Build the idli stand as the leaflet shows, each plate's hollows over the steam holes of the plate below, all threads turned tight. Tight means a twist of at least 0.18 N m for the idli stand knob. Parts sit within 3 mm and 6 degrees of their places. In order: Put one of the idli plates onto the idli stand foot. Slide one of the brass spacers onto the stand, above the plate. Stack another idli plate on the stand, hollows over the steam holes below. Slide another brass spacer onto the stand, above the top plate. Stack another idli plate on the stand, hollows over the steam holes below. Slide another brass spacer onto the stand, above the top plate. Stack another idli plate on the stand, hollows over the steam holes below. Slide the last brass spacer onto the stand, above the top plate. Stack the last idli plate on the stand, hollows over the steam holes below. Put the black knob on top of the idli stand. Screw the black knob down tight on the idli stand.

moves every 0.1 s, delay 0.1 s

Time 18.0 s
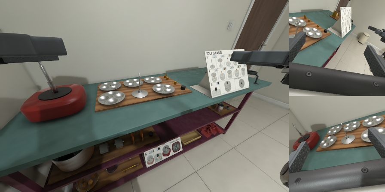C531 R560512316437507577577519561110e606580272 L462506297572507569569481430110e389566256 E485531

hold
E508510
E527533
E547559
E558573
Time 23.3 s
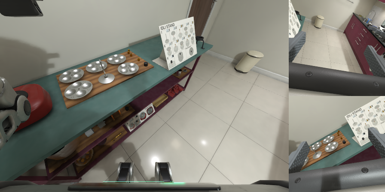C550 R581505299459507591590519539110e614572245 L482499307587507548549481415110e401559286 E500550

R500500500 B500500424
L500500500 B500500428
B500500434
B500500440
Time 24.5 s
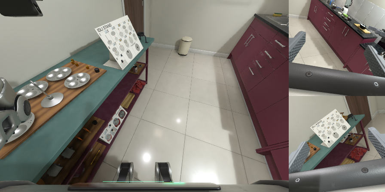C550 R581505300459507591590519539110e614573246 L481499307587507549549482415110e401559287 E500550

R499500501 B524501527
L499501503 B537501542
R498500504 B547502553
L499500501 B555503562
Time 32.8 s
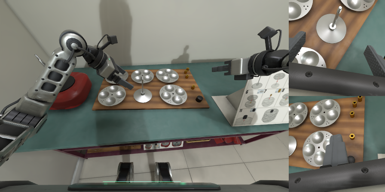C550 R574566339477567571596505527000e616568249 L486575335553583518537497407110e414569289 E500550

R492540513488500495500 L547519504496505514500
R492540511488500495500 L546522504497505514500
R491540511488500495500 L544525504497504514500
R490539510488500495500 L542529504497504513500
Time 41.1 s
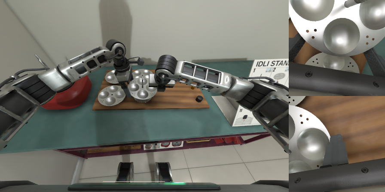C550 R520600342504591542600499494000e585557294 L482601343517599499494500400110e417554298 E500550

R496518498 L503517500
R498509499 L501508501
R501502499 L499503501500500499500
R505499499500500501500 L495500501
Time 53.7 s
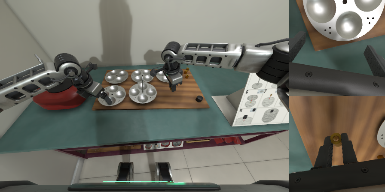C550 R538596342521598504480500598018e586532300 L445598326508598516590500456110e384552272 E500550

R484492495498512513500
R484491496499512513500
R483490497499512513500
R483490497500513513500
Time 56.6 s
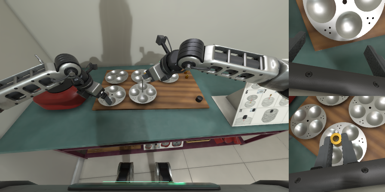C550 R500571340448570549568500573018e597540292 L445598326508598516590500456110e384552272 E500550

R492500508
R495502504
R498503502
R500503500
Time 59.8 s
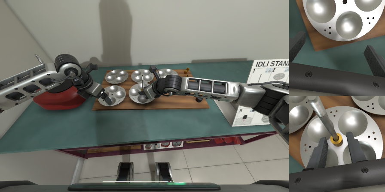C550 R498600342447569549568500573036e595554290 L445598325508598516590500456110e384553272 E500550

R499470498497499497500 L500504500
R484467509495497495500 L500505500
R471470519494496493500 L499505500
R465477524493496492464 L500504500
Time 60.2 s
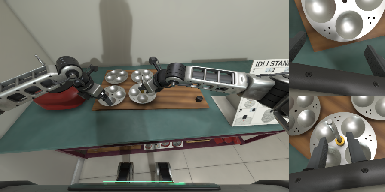C550 R495588344450575544566500575036e588545297 L445600325508598516590500456110e384553271 E500550

R461486526493496491500 L500504500
R460496526493496491500 L500504500
R462510524493496491500 L500504500
R466524523494497492500 L500503500
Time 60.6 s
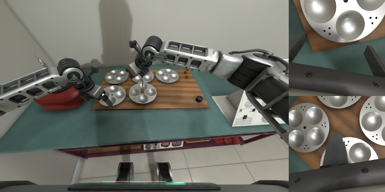C550 R478583355458585532561500579000e563539305 L445602325508598516590500456110e384554271 E500550

R474536518496498494500 L500503500
R481541513498498495500 L500502500
R489535509499499497500 L500501500
R494526506499500498500 L500501500
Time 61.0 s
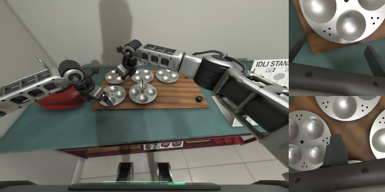C550 R468598362465590525558500581000e543544304 L445603325508598516590500456110e384554271 E500550

R498514503500500499500
hold
R500501500
hold
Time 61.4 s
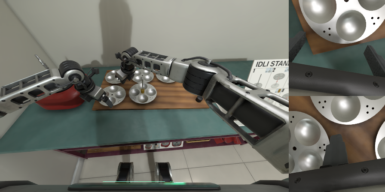C550 R467602363466591524558500581000e541545303 L445603325508598516590500456110e384554271 E500550

L500501500
R500505500 L500505500500499501500
R499510499 L500509500
R499513499 L501512500
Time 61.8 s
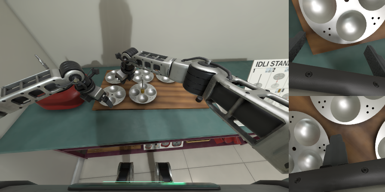C550 R467604363466591524558500581000e540547303 L445605325507598516590500457110e385555271 E500550

R499514499 L501514501
R499512498 L501512502
R498507497 L501507503
R498503496 L502503504
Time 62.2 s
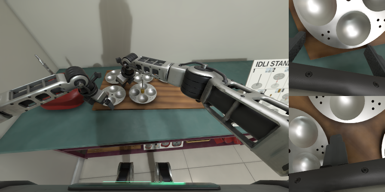C550 R466609362466591525558500581000e539549302 L445610326507598516590500457110e386557271 E500550

R497501495 L503501505
R497500496 L503500505
R497500496 L502500504
L502499503
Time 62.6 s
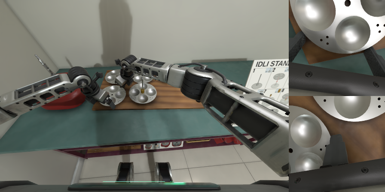C550 R465610360466591525559500581000e540549302 L446610327507599515590500457110e387557273 E500550

hold
hold
R499487497 L503486503501501499500
R502472496500501501500 L505472503501502499500
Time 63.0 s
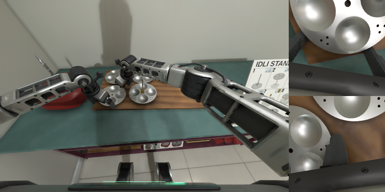C550 R465609360466591525559499581000e541548303 L446610327507599515590500457110e387557273 E500550

R510462495500505501500 L509462504501505499500
R516460493499507501500 L513459504501507500500
R520459493499508501500 L515457505501509500500
R521459493499509501500 L516457505501509499500
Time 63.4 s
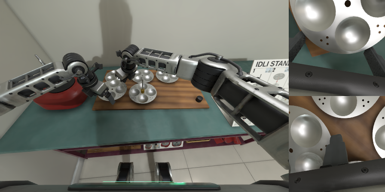C550 R471594359468590529565499576000e552540306 L450595328508599514586500450110e389552278 E500550

R522459492499509500500 L517459505501510499500
R524461492499510500500 L519461506501511499500
R528465491499512501500 L522465507501512499500
R532471490499514501500 L525470507501514499500e517482521
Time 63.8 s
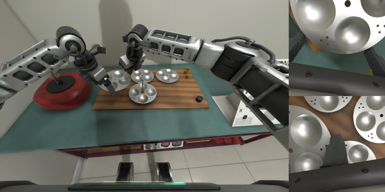C550 R483577357474590533576498565000e563532306 L456578330510599513578500437110e395547287 E500550

R535479488499515501500 L528478508501516499500e517479520
R538486487499517501500 L531486509501517499500
R539493486499518501500 L533493510501518499500
R539498486499517501500 L534497510501519499500
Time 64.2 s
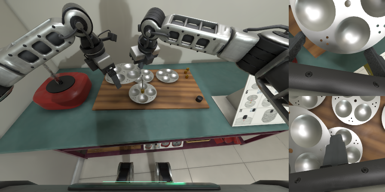C550 R500569353482590539590499544000e577528303 L467570333513599510561500420110e403541295 E500550

R537501486499517501500 L534500510501518499500
R534503487499516501500e526496489 L533503510501517499500
R525507490499512501500e520499491 L526507508501513498500
R514509493499508501500 L518509505501508498500
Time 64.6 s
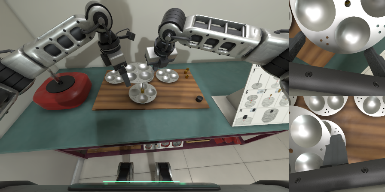C550 R516570348492590542598499521000e588527298 L480571336515599506538500408110e413541300 E500550

R504507495 L510506502501504499500
hold
hold
hold
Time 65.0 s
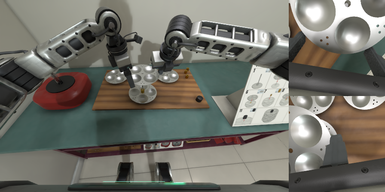C550 R519573347494591542599499516000e590528298 L483573337515599506534500406110e415542301 E500550

R496502498 L503503500
R496505498500500501500 L503506500
R496506498 L503506500
R496506498 L503505500
R496505498 L503504500
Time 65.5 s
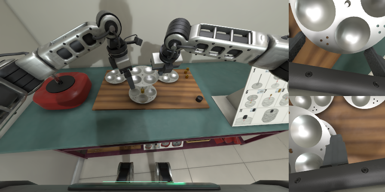C550 R519575347494591542599499515000e590530298 L483576337515599506534500406110e414543300 E500550

R496504499 L503504500
R496504499 L503504501
R496504499 L503504500
L503503500
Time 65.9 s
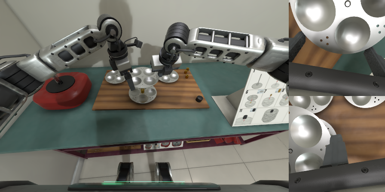C550 R519577347494591542599499515000e590531298 L483578337515599506534500406110e414544300 E500550

R496501498
hold
hold
R496510499 L503510500
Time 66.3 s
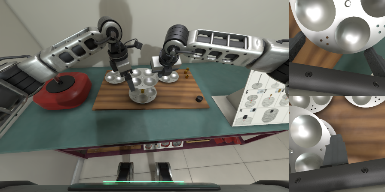C550 R519578347494591542599499515000e590531298 L483578337515599506534500406110e414544300 E500550

R496522499 L503522500
R496531499 L503531500
R496533498 L503533500
R496530498 L503530500
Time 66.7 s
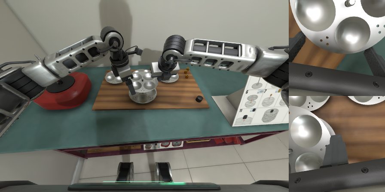C550 R519588347494591542599499515000e590537297 L483588337515599506534500406110e413549298 E500550

R496525499 L503524500
R496519499 L503518500
R496513499 L502513501
R498506499 L501507500
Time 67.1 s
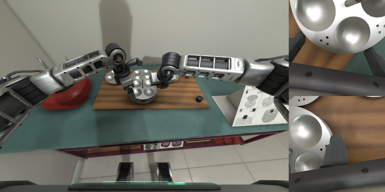C550 R519598347494591542599499515000e589541297 L483598337515599506534500406110e413553297 E500550

R500501499 L499502499
R504500500 L495499498500500499500
R507500501 L492499498
R506500501 L494500498
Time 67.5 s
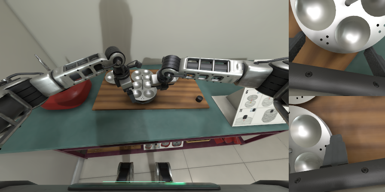C550 R520599347493591542599500516000e591541296 L481599337516598506534500406110e411553296 E500550

hold
hold
hold
R511492504 L497497499
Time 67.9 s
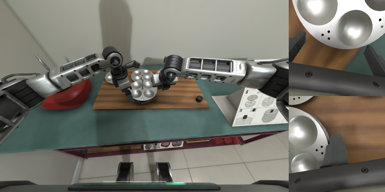C550 R521599347493591542599500516000e591541296 L480599336516598506534500406110e410553295 E500550

R522486508501500500538 L494493498
R533490516 L489489498500501500500
R539499525502501500500e519493488 L484489499500502500500
R542504529502501501500 L480492501500504500500
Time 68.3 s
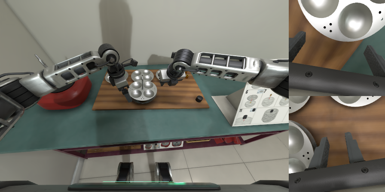C550 R534595354493590543599500515038e599539291 L476595336517598506532500405110e406552294 E500550

R542504529503501501500 L476496502500505500500
R542505529503501500500 L475498503500506500500
R542505529503501500500 L476498503500506500500
R542504530502501500500 L477498503500505500500
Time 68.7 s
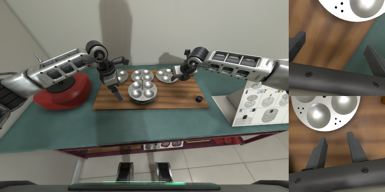C550 R553598366493588547599500514038e604539287 L465594337517598505524500403110e400550290 E500550

R542504529502501500500 L479498502500504500500
R540504528503501500500 L482499502500504500500
R538504526503501501500 L485499502500504500500
R530503520502501500500 L489500502
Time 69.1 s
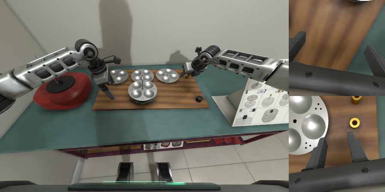C550 R570599378493586550599500513038e605541286 L457593338518598504518500402110e396549287 E500550

R520502514501501500500 L492500501500501501500
R509501507 L496500501
L499499501500501500500
hold
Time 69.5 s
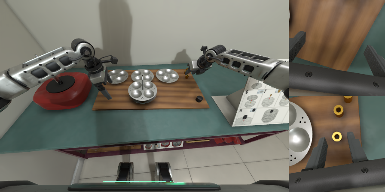C550 R576600382493586551599500512038e604541287 L455593338517598503516500401110e395548286 E500550

R500500500 L500500500
R500502501
R499510504
R498518507
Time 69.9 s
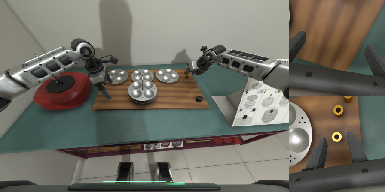C550 R576602382494586551599500512038e603542287 L455593338517598503516500401110e395548286 E500550

R498521507
R499518504501500500500
R500510501
R500503500
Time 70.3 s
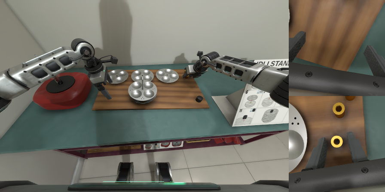C550 R575609384494586551599500512038e600545289 L455593338517598503516500401110e395548286 E500550

hold
hold
R500500500500500500462
hold
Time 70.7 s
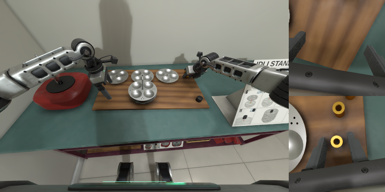C550 R575609384494586551599500512023e600546289 L455593338517598503516500401110e395548286 E500550

hold
hold
R500498500
R499486499
R497473498500499500500
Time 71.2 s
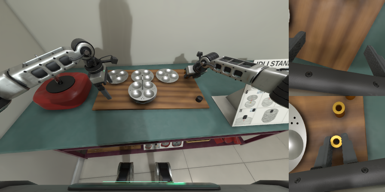C550 R575607384494586551599500512018e600545289 L455593338517598503516500401110e395548286 E500550

R486466491500496500500
R474466484500493500500e510481496
R468466481500491499500e508483496
R466467479499490500500e505486498
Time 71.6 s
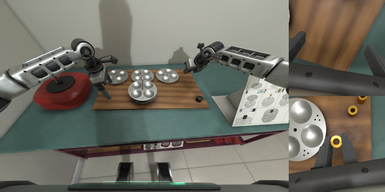C550 R566592379490585551598499521018e604538287 L455593338517598503516500401110e395548286 E500550

R463470478499490500500e503487499
R462473477500490500500
R460476476500489500500
R459480475500489501500
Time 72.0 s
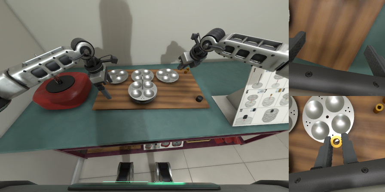C550 R549580369482586549593499536018e605532287 L455593338517598503516500401110e395548286 E500550

R457485474499488501500
R456489474500488500500
R455492473500488500500
R455494472500488500500
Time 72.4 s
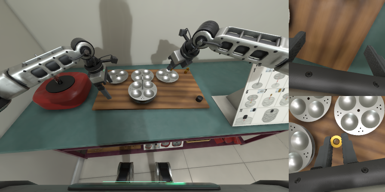C550 R530574357474586545586499552018e602531289 L455593338517598503516500401110e395548286 E500550

R456494473500488500500
R456494473500488500500e483493513
R457494473499488500500
R460494475500488500500
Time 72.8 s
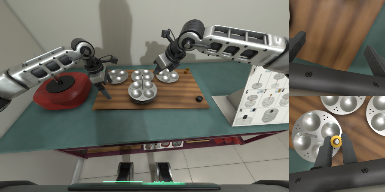C550 R511572346466586539575499566018e595529295 L455593338517598503516500401110e395548286 E500550

R469496480500491500500
R478497486500494500500
R489499493
hold
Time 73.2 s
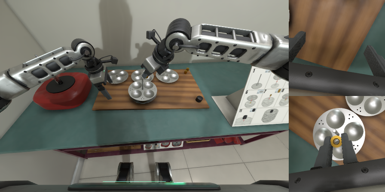C550 R501571339463586536568499573018e590529298 L455594338517598503516500401110e395548286 E500550

hold
hold
R496500505
R492501509
R490501509
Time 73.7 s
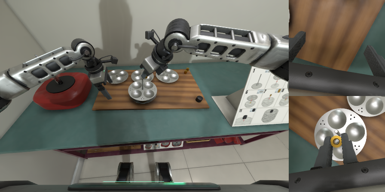C550 R500571341463586536568499573018e588529299 L455593338517598503516500401110e395548286 E500550

R492501507
R496502504
R499503502
R501504500
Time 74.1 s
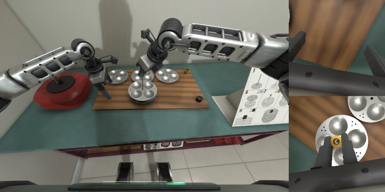C550 R497572343463586536568499573018e585529300 L455593338517598503516500401110e395548286 E500550

R501505500
R500505500
R500505500
hold
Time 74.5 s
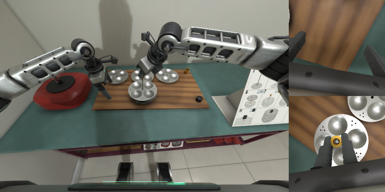C550 R497574343463586536568499573018e585530300 L455593338517598503516500401110e395548286 E500550

R500501500
hold
hold
R500511500
R500522500
